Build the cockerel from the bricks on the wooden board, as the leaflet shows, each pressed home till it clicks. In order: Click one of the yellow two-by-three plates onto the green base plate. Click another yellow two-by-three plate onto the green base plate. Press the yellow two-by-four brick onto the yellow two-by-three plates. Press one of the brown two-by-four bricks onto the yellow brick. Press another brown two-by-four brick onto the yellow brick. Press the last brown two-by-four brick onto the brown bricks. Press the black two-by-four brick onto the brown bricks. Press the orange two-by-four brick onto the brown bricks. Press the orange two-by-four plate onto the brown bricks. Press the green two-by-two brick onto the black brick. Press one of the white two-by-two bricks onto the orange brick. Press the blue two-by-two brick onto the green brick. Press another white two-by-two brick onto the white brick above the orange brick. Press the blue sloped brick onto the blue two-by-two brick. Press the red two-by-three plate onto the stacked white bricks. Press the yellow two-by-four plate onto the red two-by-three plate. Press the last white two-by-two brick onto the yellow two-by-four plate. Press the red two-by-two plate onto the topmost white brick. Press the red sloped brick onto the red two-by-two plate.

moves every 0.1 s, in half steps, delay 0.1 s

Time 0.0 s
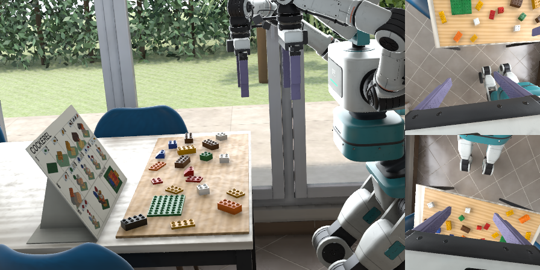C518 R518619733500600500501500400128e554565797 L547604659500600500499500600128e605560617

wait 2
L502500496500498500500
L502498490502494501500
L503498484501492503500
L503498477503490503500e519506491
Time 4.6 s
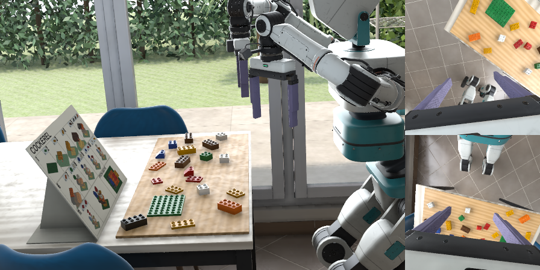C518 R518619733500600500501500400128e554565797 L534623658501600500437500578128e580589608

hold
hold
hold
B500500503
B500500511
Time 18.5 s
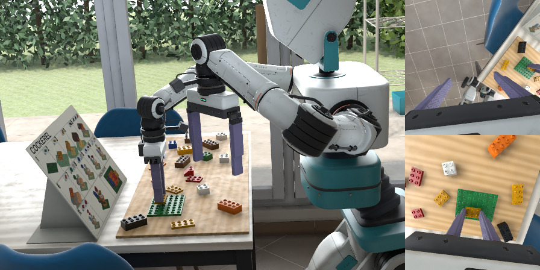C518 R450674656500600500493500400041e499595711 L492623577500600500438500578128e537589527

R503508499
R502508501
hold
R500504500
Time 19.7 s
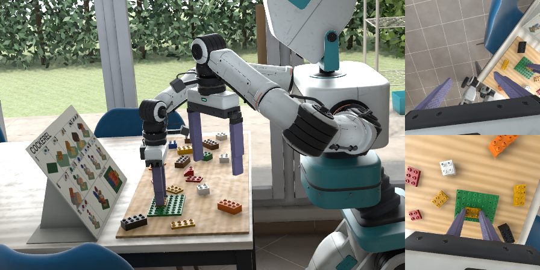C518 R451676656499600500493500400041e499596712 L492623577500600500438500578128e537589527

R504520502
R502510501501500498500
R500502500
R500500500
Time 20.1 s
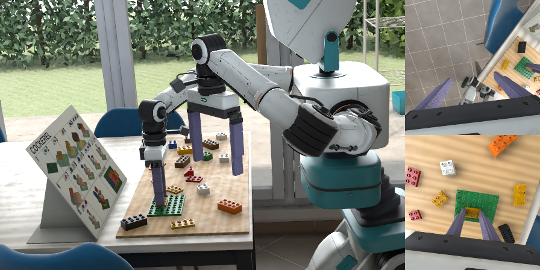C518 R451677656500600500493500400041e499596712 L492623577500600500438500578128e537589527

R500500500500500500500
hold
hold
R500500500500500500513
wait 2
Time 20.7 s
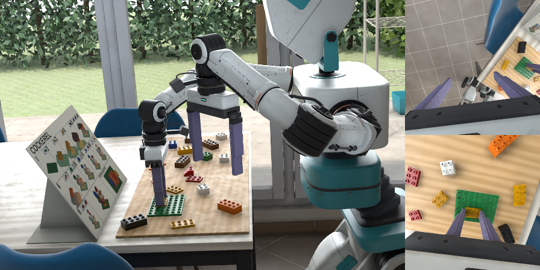C518 R451677655500600500493500400041e499596712 L492623577500600500438500578128e537589527

hold
hold
hold
R499496502500502500500
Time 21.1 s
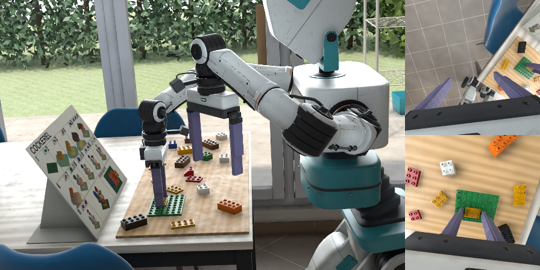C518 R451676655500600500493500400054e499596712 L492623577500600500438500578128e537589527

R500478504500508500500
R503460508500520500500
R506464518500546500500
R508476527498568499500
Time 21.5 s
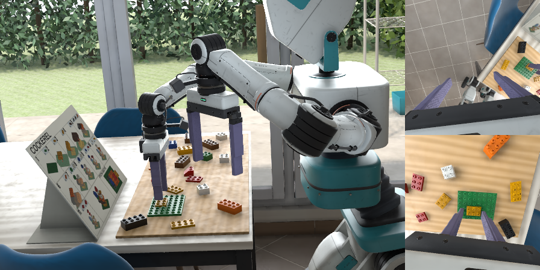C518 R451670658500600500474500403054e500592714 L492623577500600500438500578128e537589527

R512486533498582499500
R513490536500590500500e513468530
R513494536501594498500
R511494535501594498500
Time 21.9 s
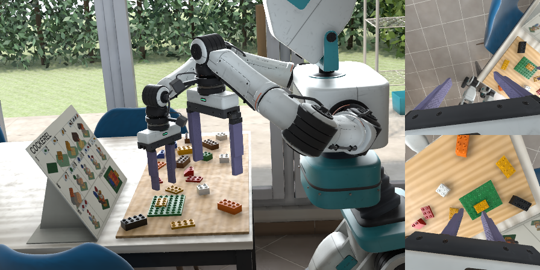C518 R453668664500600500425500434054e502587720 L492623577500600500438500578128e537589527

R510496537500592500500
R512494538500592500500
R513494536500594500500e518472523
R513496536500592500500e518470519
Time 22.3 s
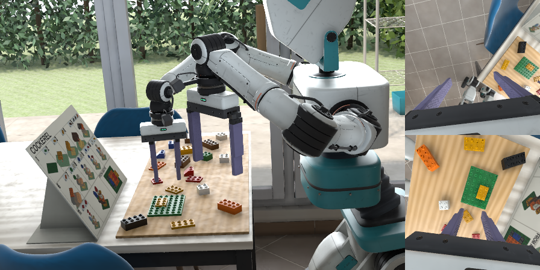C518 R456666673500600500400500499054e505582726 L492623577500600500438500578128e537589527

R512498533500586500500e516476518
R511504531500578500500e511490520
R508518523501560498500e503510523
R504528515500540500500
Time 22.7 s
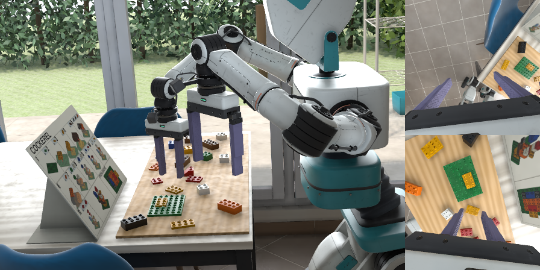C518 R458668680500600500421500562054e508578732 L492623577500600500438500578128e537589527

R503524508500520500500
R501512503
hold
hold
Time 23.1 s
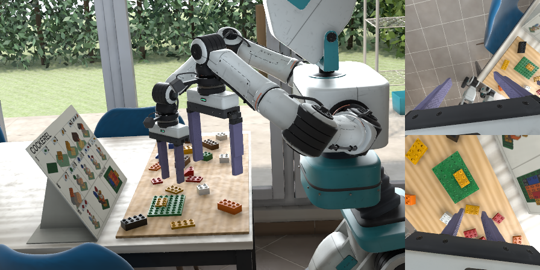C518 R459671681500600500427500569054e508580733 L492623577500600500438500578128e537589527

hold
R501524498
R501546498e487528501
R501536498e489530506
R500514500e495518507
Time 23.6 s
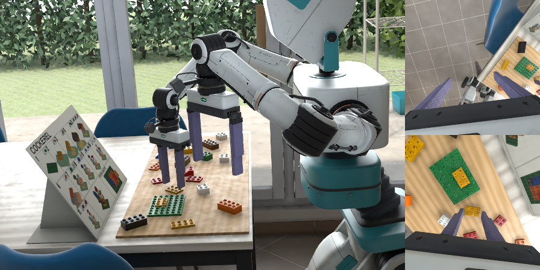C518 R459676681500600500427500569054e506583733 L492623577500600500438500578128e537589527

R500504500e498508504
hold
hold
hold
R500500500500500500460
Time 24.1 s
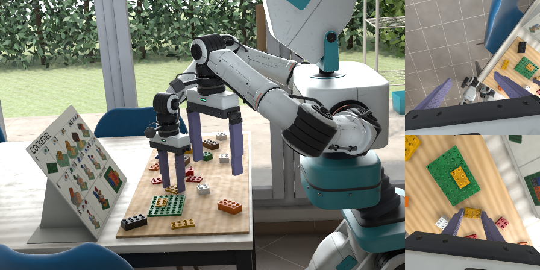C518 R459678681500600500427500569054e506585734 L492623577500600500438500578128e537589527

R500500500500500500460
R500500500500500500460
hold
R500500500500500500490
R500500500500500500490
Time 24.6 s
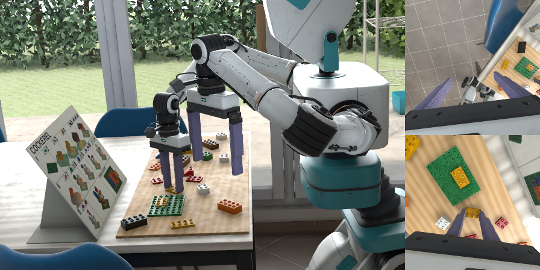C518 R459678681500600500427500569041e506585734 L492623577500600500438500578128e537589527

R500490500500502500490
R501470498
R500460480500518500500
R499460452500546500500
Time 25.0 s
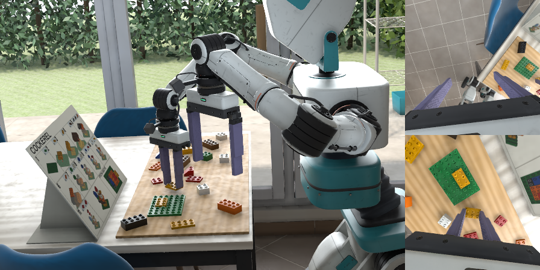C518 R459673679500600500432500573041e506583733 L492623577500600500438500578128e537589527

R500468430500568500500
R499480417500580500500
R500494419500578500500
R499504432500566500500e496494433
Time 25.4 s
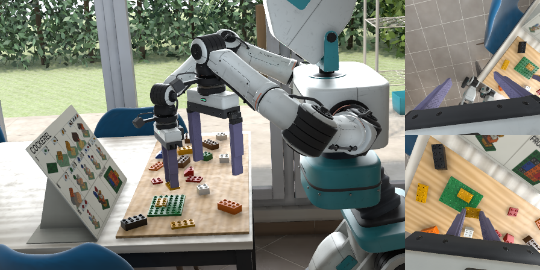C518 R459668662500600500481500598030e505579718 L492623577500600500438500578128e537589527

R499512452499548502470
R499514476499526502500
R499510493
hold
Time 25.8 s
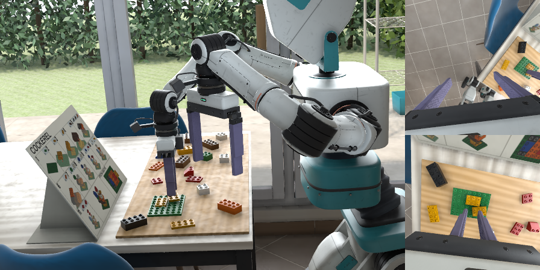C518 R459670656500600500505500600031e504579711 L492623577500600500438500578128e537589527

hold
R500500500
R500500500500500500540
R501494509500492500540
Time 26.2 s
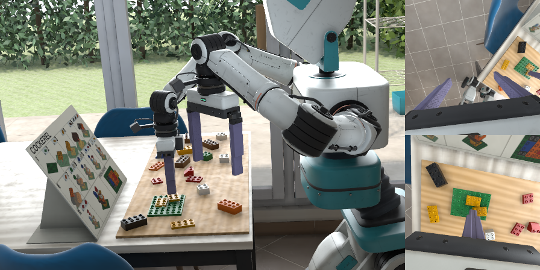C518 R459671656500600500505500600000e504580711 L492623577500600500438500578128e537589527

R500486520500480500540
R499476532500468500540
R502468542500460500540
R500470539500462500539
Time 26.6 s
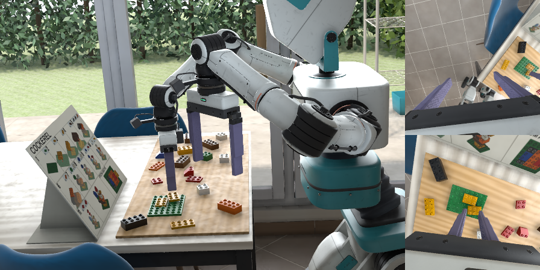C518 R459667661500600500486500599047e505578715 L492623577500600500438500578128e537589527

R500480530501472498500
R499488517501482498500
R501494507
R501498503500498500500
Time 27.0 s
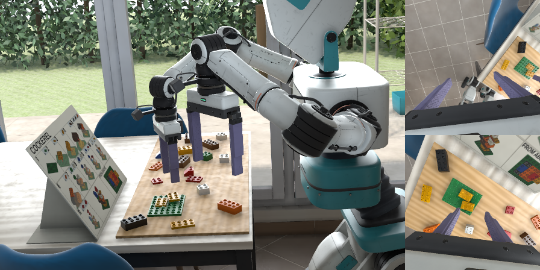C518 R459662667500600500467500595075e506577722 L492623577500600500438500578128e537589527

hold
hold
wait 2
R501500513500486500500
R501500529500472500500
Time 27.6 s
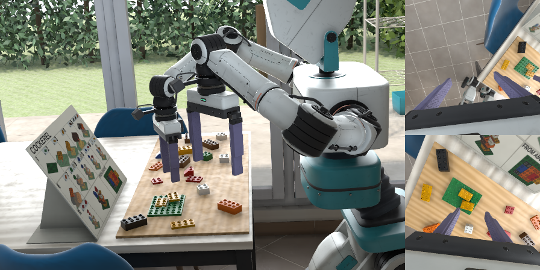C518 R459662667500600500466500594075e506577723 L492623577500600500438500578128e537589527

R500500546500458500500
R501500553500448500500
R501500548500454500500
R500502535500466500500
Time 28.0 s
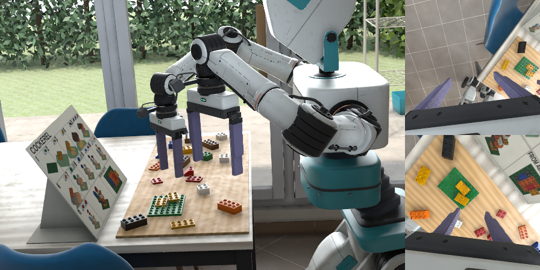C518 R459662676500600500440500580075e508578731 L492623577500600500438500578128e537589527

R500502520501480498500
R501500509501492498500
hold
hold
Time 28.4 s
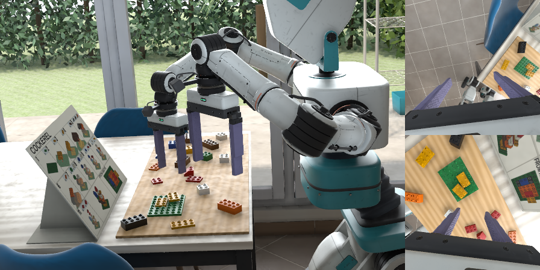C518 R459663681500600500427500569075e508580735 L492623577500600500438500578128e537589527

hold
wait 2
R499500487500514500479
R500500470500528500500e497488472
R500502454500542500500
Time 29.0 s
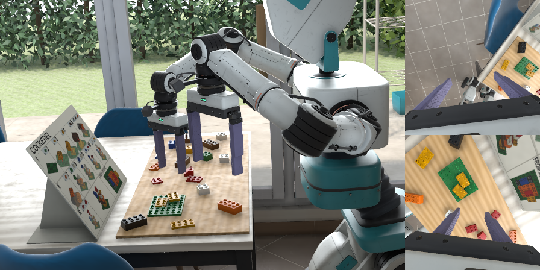C518 R459663679500600500433500574075e508579732 L492623577500600500438500578128e537589527

R500502444500554500500
R500508439500558500500
R501514442499556502500
R501524457499542502500
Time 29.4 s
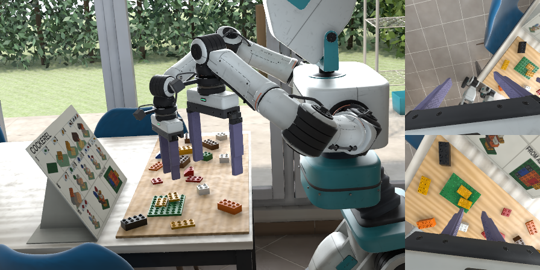C518 R459663668501600500462500593054e506578723 L492623577500600500438500578128e537589527

R500528474500524500500
R498520488500512500500
R499510497
hold
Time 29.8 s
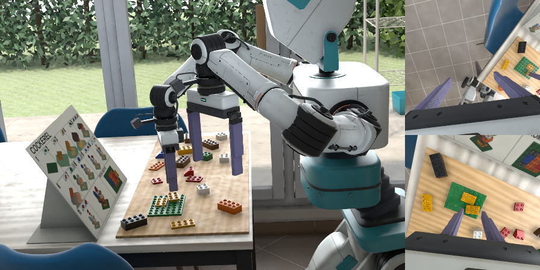C518 R459668662500600500484500599054e505579717 L492623577500600500438500578128e537589527

hold
hold
R500522500
R500542500
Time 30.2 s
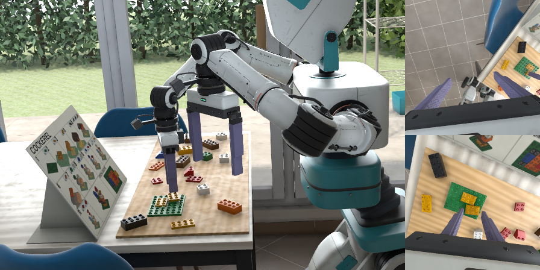C518 R459669662500600500484500599054e505579717 L492623577500600500438500578128e537589527

R500536500
R498514499
hold
R500500500
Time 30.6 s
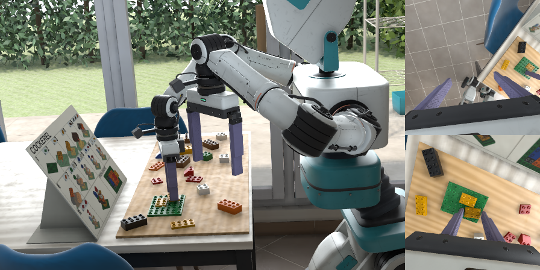C518 R459675662500600500484500599054e503582717 L492623577500600500438500578128e537589527

hold
hold
R500500500500500500460
R500500500500500500460
R500500500500500500460
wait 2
R500500500500500500460
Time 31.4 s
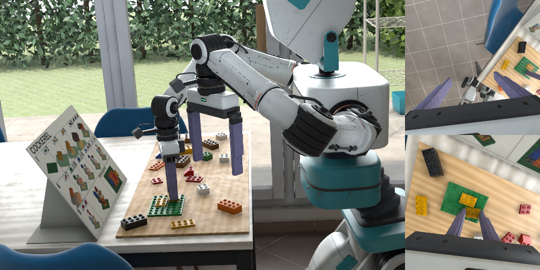C518 R459675662500600500484500599041e503582717 L492623577500600500438500578128e537589527

R500498500
R500490500
R501482498
R499478491500508500500
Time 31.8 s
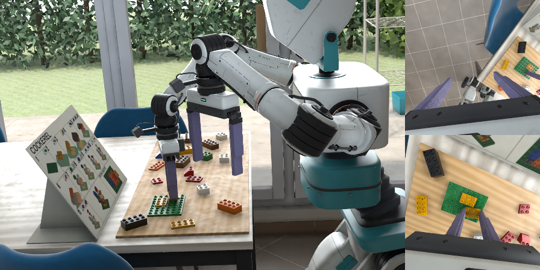C518 R459674662500600500484500599041e503582717 L492623577500600500438500578128e537589527

R499480482500518500500
R499488476500524500500
R499498476500526500500
R500506480500520500500e501498477
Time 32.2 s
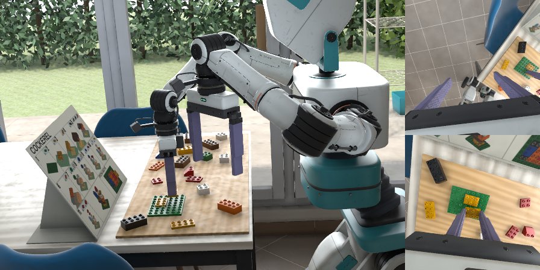C518 R459670657500600500498500600041e504580714 L492623577500600500438500578128e537589527

R499512487500512500500
R499508493500506500500
R498506499
hold
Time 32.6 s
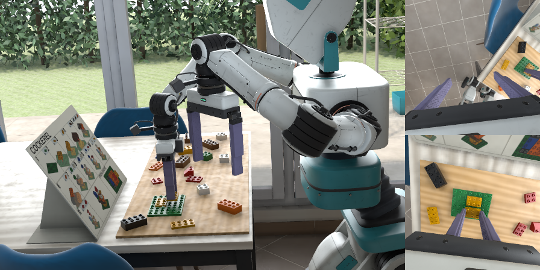C518 R459672655500600500507500600041e504581710 L492623577500600500438500578128e537589527

hold
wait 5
R500506500
R500512500500502500500
R500512500
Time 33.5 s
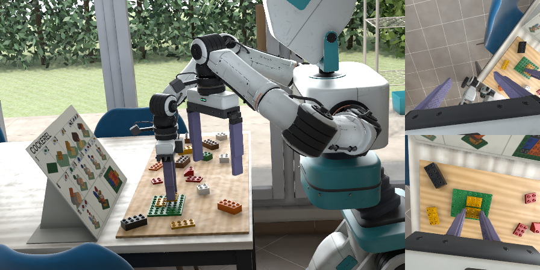C518 R459673655500600500506500600041e504581710 L492623577500600500438500578128e537589527

R500510500
hold
R500504500
R500504500
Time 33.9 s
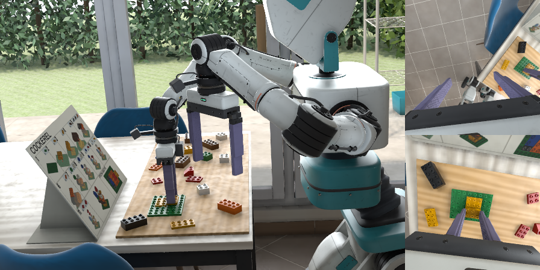C518 R459675655500600500507500600041e503582710 L492623577500600500438500578128e537589527

R500506500
R502508501
R502512501
R504516502
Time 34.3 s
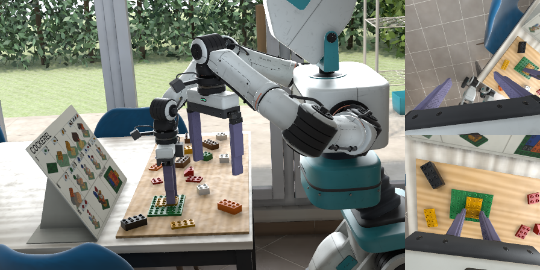C518 R459676655500600500507500600041e503582710 L492623577500600500438500578128e537589527

R504520502
R504522502
R506522502
hold
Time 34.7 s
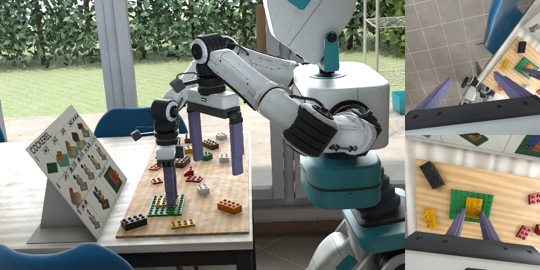C518 R459677655499600500507500600041e503583710 L492623577500600500438500578128e537589527

R504520502
R504512502
R502504501
R500502500
